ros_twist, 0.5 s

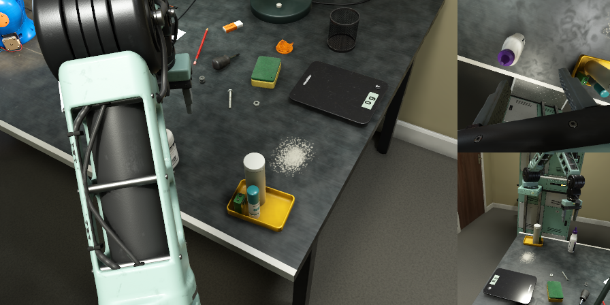R 668 241 220, 3 2 -100, 54 -84 0, 67. Camera 194 -252 885, 50 38 -78, 52 -85 -8

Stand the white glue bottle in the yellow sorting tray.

twist: {linear: {x: -0.006, y: 0.090, z: -0.014}, angular: {x: -0.03, y: 0.04, z: 0.10}}
gripper: {position: 0.067}
